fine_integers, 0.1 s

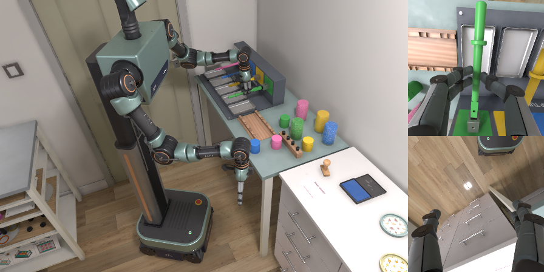R 508 -246 931, 0 0 -100, 0 100 0, 126, tips 0 -75 146, 12 74 147, -12 74 147. L 439 433 968, 0 -1 -100, -53 85 -1, 9, tips 0 14 145, 12 -12 146, -12 -12 146. Base. Camera 630 -1058 1976, -23 71 -66, 97 22 -10
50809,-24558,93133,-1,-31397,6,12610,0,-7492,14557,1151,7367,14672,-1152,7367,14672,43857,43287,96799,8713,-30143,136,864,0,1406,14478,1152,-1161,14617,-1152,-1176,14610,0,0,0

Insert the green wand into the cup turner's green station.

50793,-24529,93134,-1,-31399,-1,12610,0,-7487,14559,1152,7360,14675,-1151,7361,14675,44642,43774,96876,8696,-30080,346,0,0,-559,13535,1151,379,13935,-1152,397,13951,-14,18,2
